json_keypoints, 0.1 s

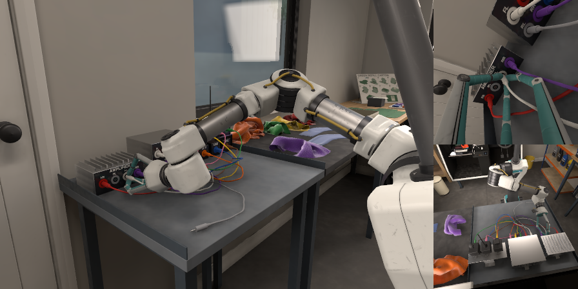R 832 73 28, 95 -5 -31, -31 1 -95, 4, tips 0 -13 196, 3 3 199, -4 5 199. Base. Camera 88 522 357, 64 -72 -26, -75 -66 0
{"arm": {"points": [718.1, 78.2, 65.0, 835.8, 72.6, 39.3, 828.6, 72.9, 16.9], "thumb": [0.0, -13.5, 195.8], "index": [3.3, 3.5, 199.0], "middle": [-3.5, 5.1, 198.5]}, "base": [0.0, 0.0, 0.000]}

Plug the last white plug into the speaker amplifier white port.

{"arm": {"points": [731.1, 76.1, 63.1, 855.1, 69.9, 56.7, 835.0, 70.7, -5.1], "thumb": [0.0, 11.2, 187.0], "index": [-33.7, -19.5, 175.0], "middle": [31.5, -18.9, 175.5]}}
